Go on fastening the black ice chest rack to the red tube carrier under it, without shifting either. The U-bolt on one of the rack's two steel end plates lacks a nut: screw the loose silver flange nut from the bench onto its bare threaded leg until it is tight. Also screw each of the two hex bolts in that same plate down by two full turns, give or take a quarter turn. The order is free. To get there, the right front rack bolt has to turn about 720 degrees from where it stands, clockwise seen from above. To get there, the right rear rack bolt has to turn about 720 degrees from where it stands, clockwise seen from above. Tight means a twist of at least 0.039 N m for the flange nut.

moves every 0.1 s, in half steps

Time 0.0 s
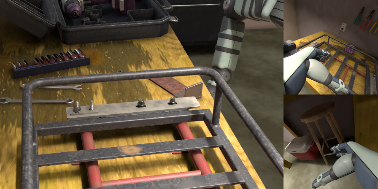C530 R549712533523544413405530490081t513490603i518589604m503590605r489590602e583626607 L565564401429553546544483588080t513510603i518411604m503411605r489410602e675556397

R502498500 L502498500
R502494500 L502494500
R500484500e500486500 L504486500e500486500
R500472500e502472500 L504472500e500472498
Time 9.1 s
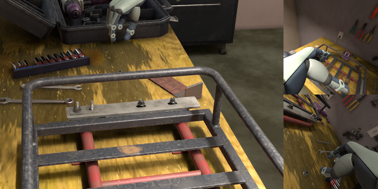C530 R495613513483598487424479438017t512519604i513560605m505537563r492534555e554522518 L565531400429553546544483588080t513510603i518411604m503411605r489410602e675523397

hold
hold
R500514502504510494500
R498530502509518487500
R498542500509522485500
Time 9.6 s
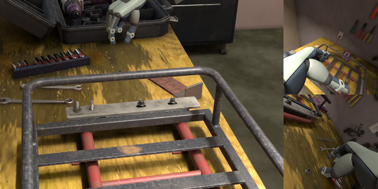C530 R495615514486598490421482442017t512519604i513560605m505537563r492534555e555523514 L565531401429553546544483588080t513510603i518411604m503411605r489410602e675523397

R498550500509524483500
R498554500509522485500
R498552500509518487500e493540459
R500542502507512492500
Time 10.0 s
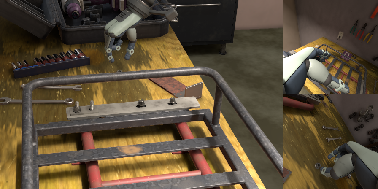C530 R494628514498600499410498456017t512519604i513560605m505537563r492534555e553530505 L565532400429553546544483588080t513510603i518411604m503411605r489410602e675523397

R502530502
R502514502500500500500
hold
hold
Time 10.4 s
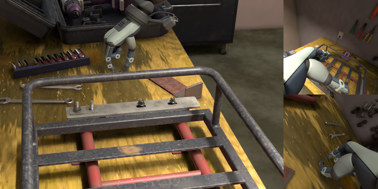C530 R494632514500600500409500458017t512519604i513560605m505537563r492534555e552533504 L565531400429553546544483588080t513510603i518411604m503411605r489410602e675523397

hold
R502500502
R502502502
R502504502
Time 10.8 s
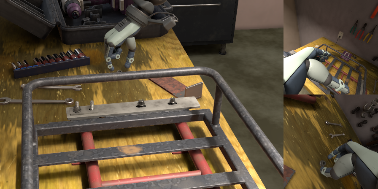C530 R494632514499600500409500458017t512519604i513560605m505537563r492534555e552533504 L565531400429553546544483588080t513510603i518411604m503411605r489410602e675523397

R502506502
R502506500
R502506500
R502506502
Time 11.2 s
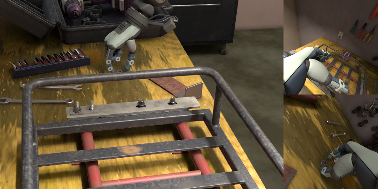C530 R494634514500600500409500458017t512519604i513560605m505537563r492534555e551534504 L565531400429553546544483588080t513510603i518411604m503411605r489410602e675523397

R500506502
R500506502
R502506502
R502504502
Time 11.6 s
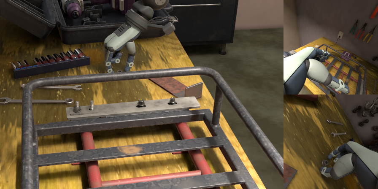C530 R494635514499600500409499458017t512519604i513560605m505537563r492534555e551535504 L565531400429553546544483588080t513510603i518411604m503411605r489410602e675523397

R502498502
hold
hold
hold
hold
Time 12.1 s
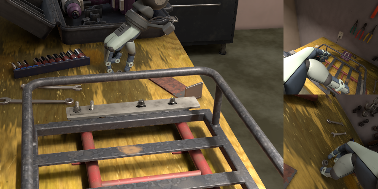C530 R494635514499600500409500458017t512519604i513560605m505537563r492534555e551535504 L565532400429553546544483588080t513510603i518411604m503411605r489410602e675523397

hold
R504498500t500502500i500499500
Rt500505500i500496500
hold
Rt500504500i500496500
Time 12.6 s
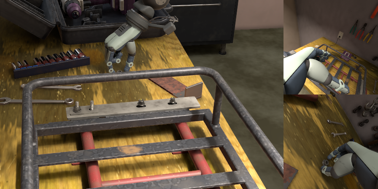C530 R494635514499600500409500458012t513523604i513557605m505537563r492534555e551535504 L565531400429553546544483588080t513510603i518411604m503411605r489410602e675523397

Rt500503500i500496500
Rt500503500i500496500
Rt500503500i500496500
Rt500503500i500496500
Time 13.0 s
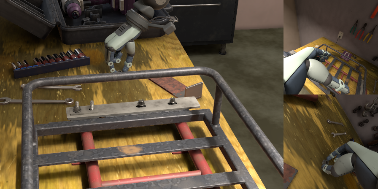C530 R494635514499600500409500458006t513526604i513553605m505537563r492534555e551535504 L565531400429553546544483588080t513510603i518411604m503411605r489410602e675523397

Rt500503500i500496500
Rt500504500i501495500
Rt500501499i500498499
Rt500506498i501494498m500500498r500500499
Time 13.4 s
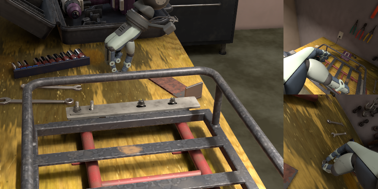C530 R494635514499600500409500458003t513528605i513550606m505537563r492534555e551535504 L565531400429553546544483588080t513510603i518411604m503411605r489410602e675523397

Rt501510496i502490496m501500497r500500497
Rt501511497
Ri501490497m500500497
Rm500500497r500500498
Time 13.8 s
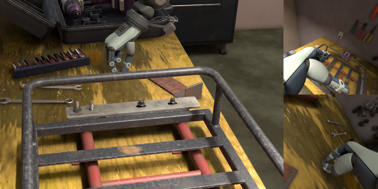C530 R494635514499600500409500458002t513529604i514549605m506537559r492534553e551535504 L565532400429553546544483588080t513510603i518411604m503411605r489410602e675523397

R502496502r500500498
R502488502i502490496m500500497r500500498
R502476502
R502464502m500500498r500500498
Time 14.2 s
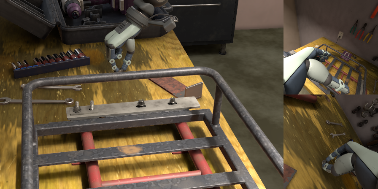C530 R494633514500600500409500458002t513528604i513549605m505537556r492534551e552533504 L565532400429553546544483588080t513510603i518411604m503411605r489410602e675523397

R502456500500498500500m500500498
R502448498500496500500
R500442494500494500500m500500498r500501498
R499440482500494500500
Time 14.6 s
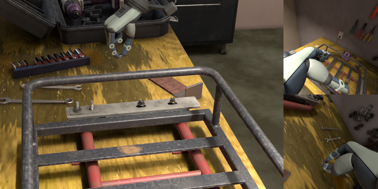C530 R494622513499600500410499456002t513528604i514549605m505537554r492535548e557526505 L565531400429553546544483588080t513510603i518411604m503411605r489410602e675523397

R496442468500494500500
R494454451500494500500
R491470437500494500500
R489486433500494500500
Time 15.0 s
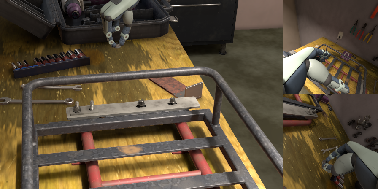C530 R493612503499600500413500452002t513528604i514549605m506537553r492535547e564523502 L565531400429553546544483588080t513510603i518411604m503411605r489410602e675523397

R489494431498494500500
R489498431498494500500e505506486
R491500431500494500500e502502496
R489498431t502511497i501491497m500501499r500501499e498500504
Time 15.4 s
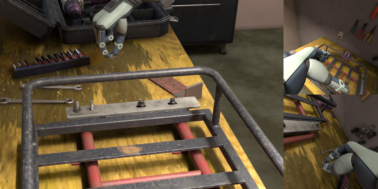C530 R490611489500600500415500448002t513528604i514549605m506537553r492535547e565524499 L565532400429553546544483588080t513510603i518411604m503411605r489410602e675523397

R489496429500496500500e491502507
R489496429498494502500e490510497
R489498431498494502500
R491500433500494500500
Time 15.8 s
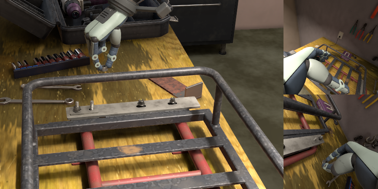C530 R488611473499600500417499445002t513529604i513550605m506538552r492536546e564525498 L565531400429553546544483588080t513510603i518411604m503411605r489410602e675523397

R491500437500494500500
R492502445500494500500
R494502451
R495504462
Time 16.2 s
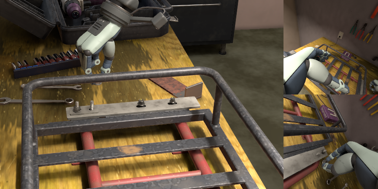C530 R485611458500600500419500441002t513529604i513550605m506538552r492536546e563530495 L565532400429553546544483588080t513510603i518411604m503411605r489410602e675523397

R496508472
R499512484
R500512496
R500506502
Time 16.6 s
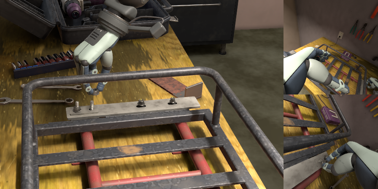C530 R485614453500600500419500441002t513529604i513550605m506538552r492536546e562534493 L565532400429553546544483588080t513510603i518411604m503411605r489410602e675523397

hold
hold
hold
R502500502
R500500500
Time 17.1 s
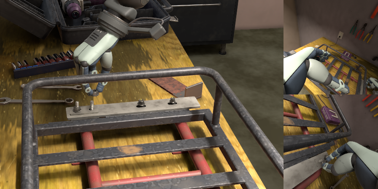C530 R485614453500600500419500441002t513529604i513550605m506538552r492536546e561534493 L565531400429553546544483588080t513510603i518411604m503411605r489410602e675523397

R498502496
R496504494
R496506494
R498504496
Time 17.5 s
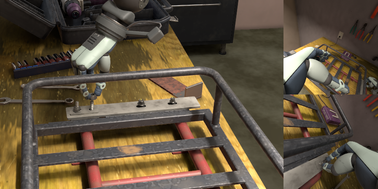C530 R484615451500600500419500441002t513529604i513550605m506538552r492536546e560535492 L565532400429553546544483588080t513510603i518411604m503411605r489410602e675523397

hold
hold
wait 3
R500500502
R500502502
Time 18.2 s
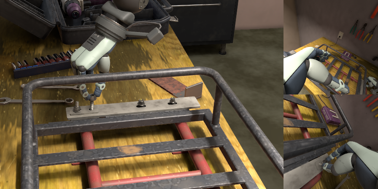C530 R483615451499600500419500441002t513529604i513550605m506538552r492536546e560536492 L565532400429553546544483588080t513510603i518411604m503411605r489410602e675523397

R502504504
R502506504
R502506502
R500504502
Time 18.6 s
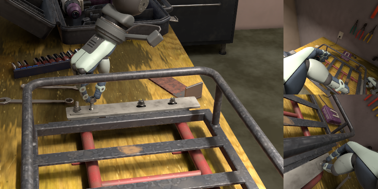C530 R483617451500600500419500441002t513529604i513550605m506538552r492536546e560536492 L565532400429553546544483588080t513510603i518411604m503411605r489410602e675523397

R502504502
R502504504
R502504502
R500504502
